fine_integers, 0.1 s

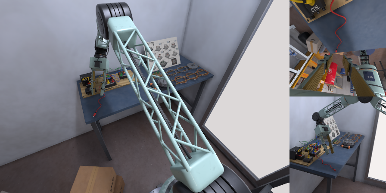R 837 160 134, -56 38 -74, -47 -88 -9, 46. Base. Camera 54 172 744, 65 -33 -68, -45 -89 0
83703,16020,13429,-26379,6150,9902,4570,0,0,0

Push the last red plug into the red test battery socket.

81669,18207,11004,-24839,6805,12081,4569,0,0,-3
